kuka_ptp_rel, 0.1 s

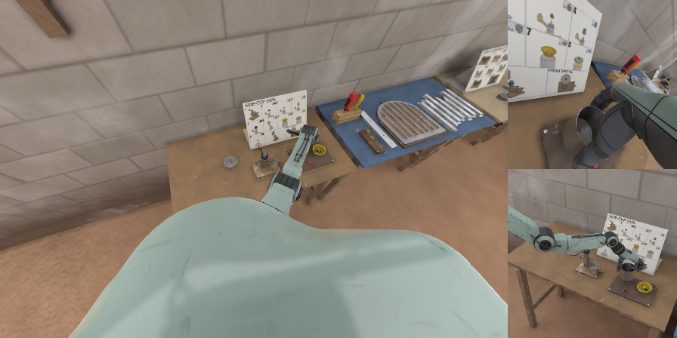R joints 47 38 50 -7 -51 12, 583 -544 110, 0 0 -100, 55 -83 0, 102, tips 19 -5 149, 31 116 150, 9 116 150, -13 49 80. Torso joints 819. Base. Camera 92 -24 942, 46 -18 -87, -36 -93 0

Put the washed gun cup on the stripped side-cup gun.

GRIP(94.2)
SET_thumb({thumb_x 0.9, thumb_y 2.2, thumb_z 0.0})
SET_index({index_x 0.0, index_y -1.7, index_z 0.0})
SET_middle({middle_x 0.0, middle_y -2.0, middle_z 0.0})
